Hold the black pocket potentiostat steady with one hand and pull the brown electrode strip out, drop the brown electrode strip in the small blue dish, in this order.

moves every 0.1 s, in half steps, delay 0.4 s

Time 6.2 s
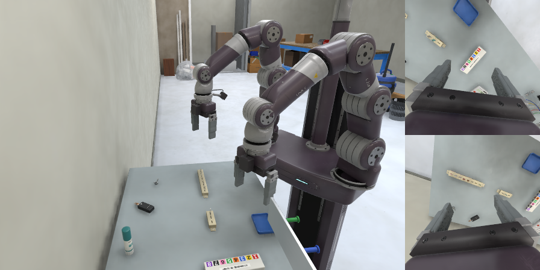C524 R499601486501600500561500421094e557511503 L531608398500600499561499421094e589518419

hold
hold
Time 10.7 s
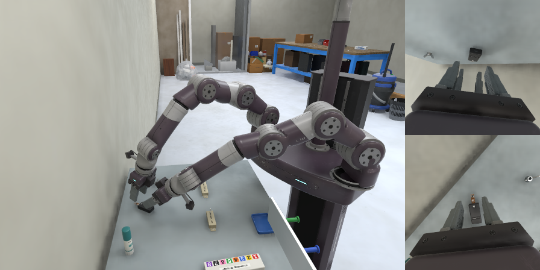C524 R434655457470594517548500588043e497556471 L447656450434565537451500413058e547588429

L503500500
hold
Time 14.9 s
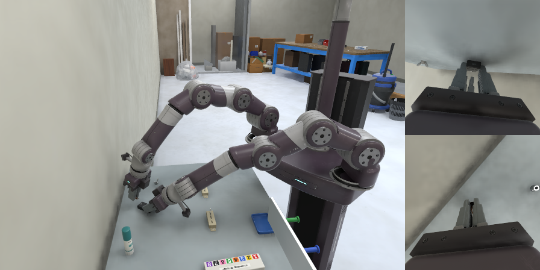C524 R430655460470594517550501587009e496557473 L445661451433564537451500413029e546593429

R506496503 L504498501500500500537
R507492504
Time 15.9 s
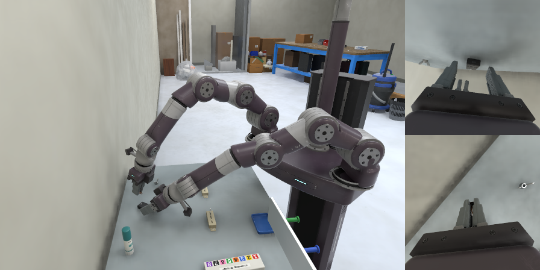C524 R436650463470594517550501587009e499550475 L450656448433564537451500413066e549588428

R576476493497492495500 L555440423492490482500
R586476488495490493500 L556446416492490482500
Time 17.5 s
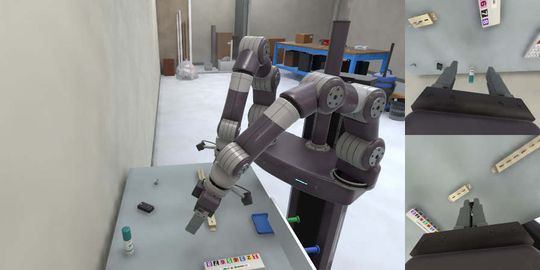C524 R517638445488599503523500597009e543523475 L492627392459590511475500403066e571541409

R580538459497490489500
R558536468498494490500
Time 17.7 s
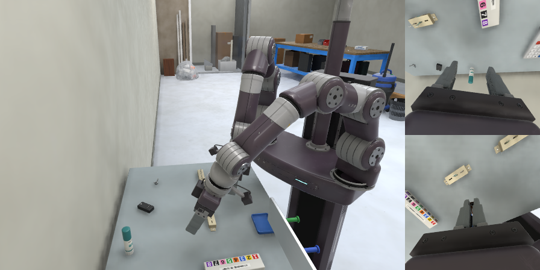C524 R530640440492600502518500598009e548523471 L492627392459591511475500403066e571541409

R530522481
R511506494
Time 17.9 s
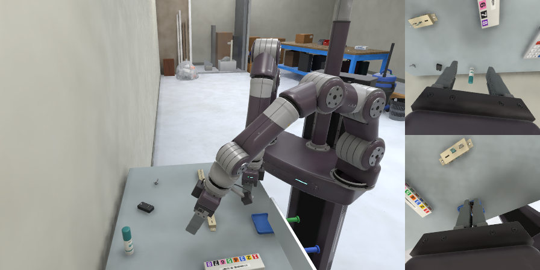C524 R542645434497600501512499599009e551526466 L492627392459591511475500403066e571541409

hold
hold
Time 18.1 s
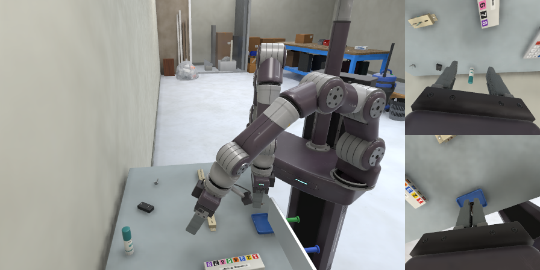C524 R547648431499600501510499599009e553529461 L492627392459591511475500403066e571541409

hold
hold
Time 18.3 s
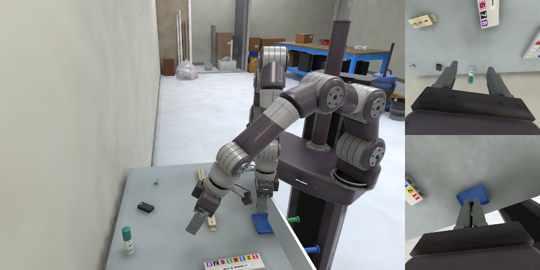C524 R548649431500600500510500599009e553529460 L492627392459591511475500403066e571541409

R501500501 L500500503
R501502501
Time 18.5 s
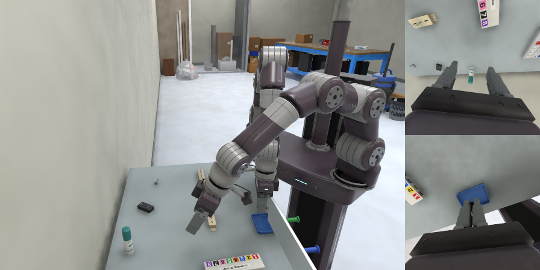C524 R548649431500600500510500599009e553529461 L492627392459591511475500403066e571541409

hold
hold
hold
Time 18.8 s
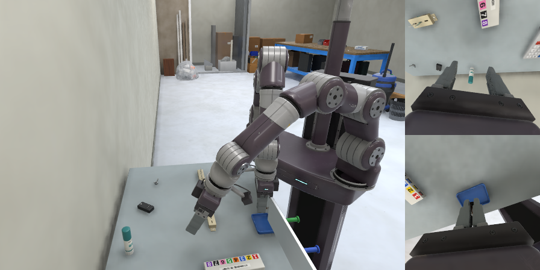C524 R548649431500600500510500599009e553529460 L492627392459591511475500403066e571541409

R503520503
R506544503
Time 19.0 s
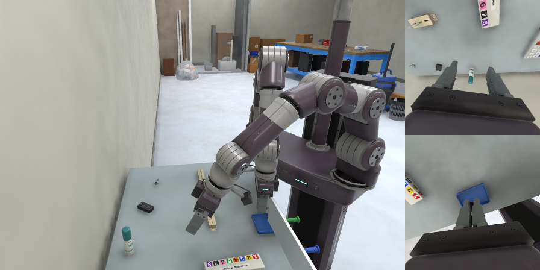C524 R548649431500600500510500599009e553530460 L492627392459591511475500403066e571541409

R507550501
R507544501
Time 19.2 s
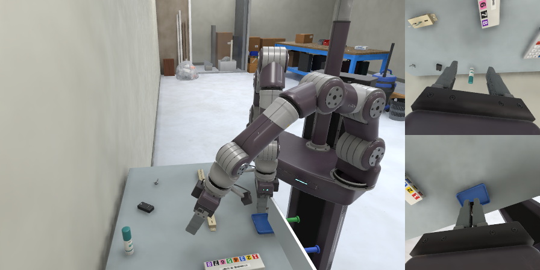C524 R548649430500600500510500599009e553530460 L492627392459591511475500403066e571541409

R506534503
R504524504
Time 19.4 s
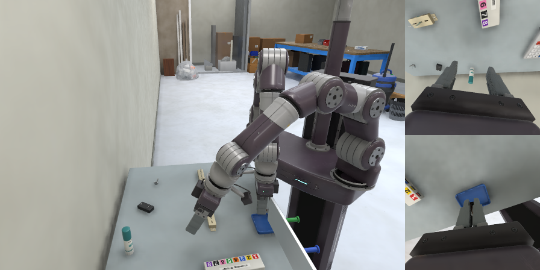C524 R548654431500600500510500599009e553533457 L492627392459591511475500403066e571541409

R503512503497500500500
hold
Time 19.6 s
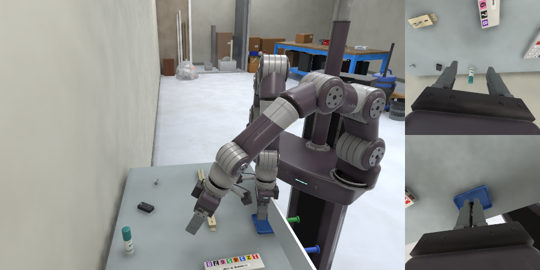C524 R549660431500600501510499599009e553537453 L492627392459591511475500403066e571541409

hold
R501498501500500500514
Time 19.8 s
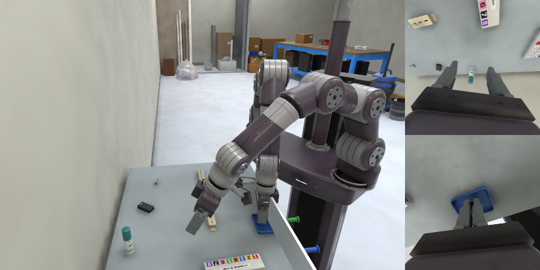C524 R549662431500600500510500599009e553539451 L492627392459591511475500403066e571541409

hold
hold
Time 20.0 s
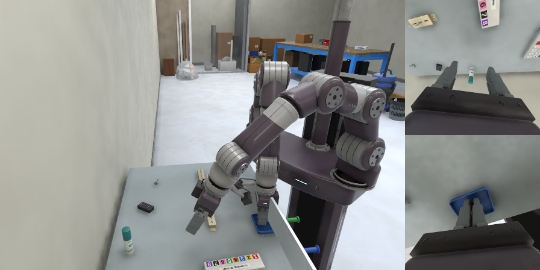C524 R550662431500600500510500599009e553539451 L492627392459591511475500403066e571541409

hold
R499494501
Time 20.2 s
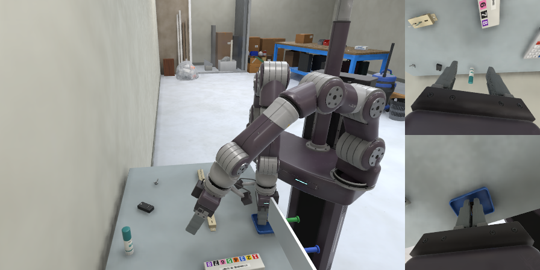C524 R550662431500600500510500599014e553539451 L492627392459591511475500403066e571541409

R500478500
R501456501
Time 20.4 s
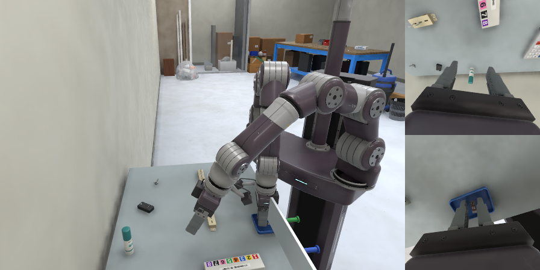C524 R550662431500600500510500599023e553539451 L492627392459591511475500403066e571541409

R501434501
R501418501
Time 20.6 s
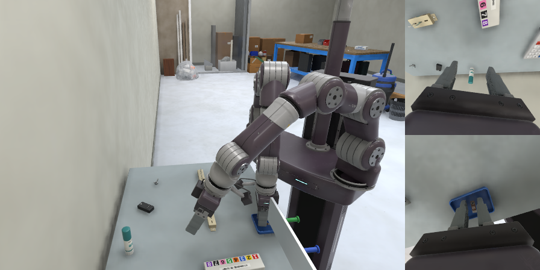C524 R549661431500600500510500599023e552539452 L492627392459591511475500403066e571541409

R501420501
R500434500
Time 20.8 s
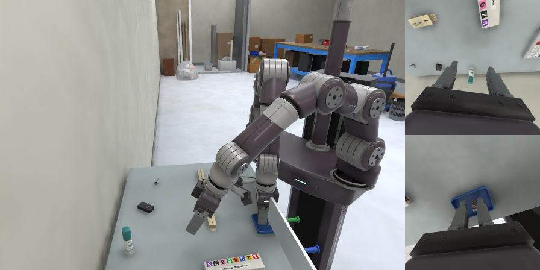C524 R549658431500600499510501599023e553535455 L492627392459591511475500403066e571541409

R500460500
hold
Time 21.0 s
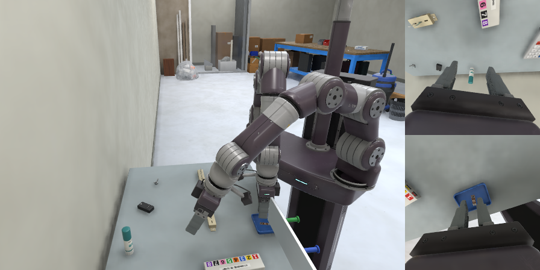C524 R550647431500600499510501599023e554529461 L492627392459591511475500403066e571541409

hold
hold
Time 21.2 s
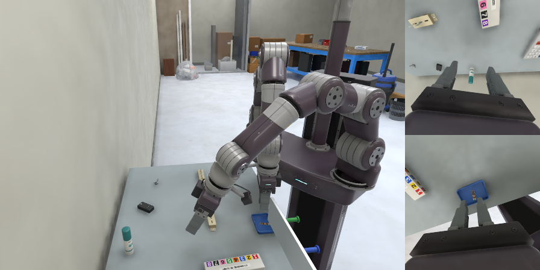C524 R550642431500600499510501599023e555525466 L492627392459591511475500403066e571541409

hold
hold
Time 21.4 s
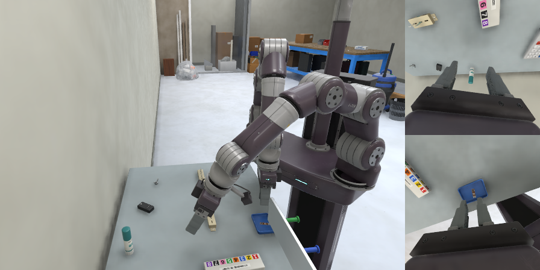C524 R549640431500600499510501599023e555524467 L492627392459591511475500403066e571541409

hold
hold
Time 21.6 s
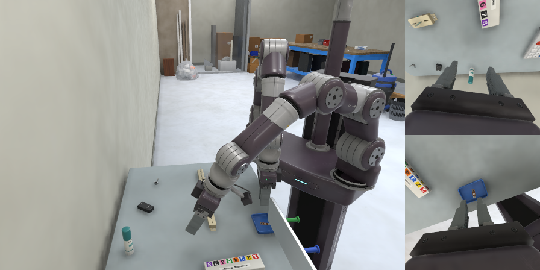C524 R549640431500600500510500599023e555524467 L492627392459591511475500403066e571541409

hold
hold
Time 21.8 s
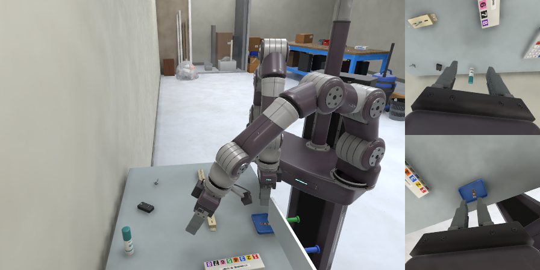C524 R549640431500600500510500599023e555524467 L492627392459591511475500403066e571541409

hold
hold
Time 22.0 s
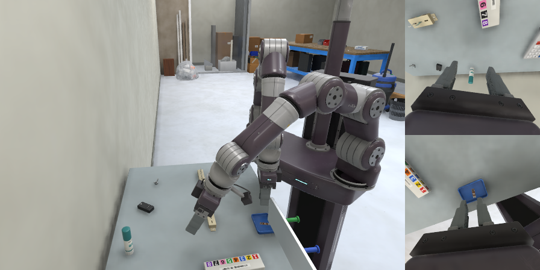C524 R549640431500600500510500599023e555524467 L492627392459591511475500403066e571541409

hold
hold
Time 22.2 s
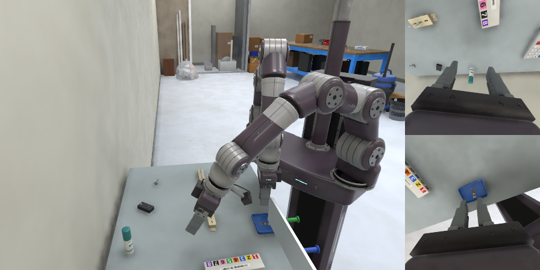C524 R549640431500600500510500599023e555524467 L492627392459591511475500403066e571541409

done
